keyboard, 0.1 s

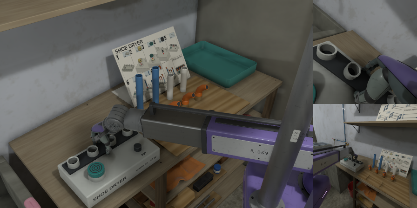R -213 833 850, -1 100 -1, -69 0 72, 59, tips 15 8 123, 24 82 123, 6 82 124, -7 29 65, -17 31 57. Base. Camera 918, 0 60 80, 100 0 0

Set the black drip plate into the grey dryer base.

> r6 z15 ring 0 0 3 little 0 0 1
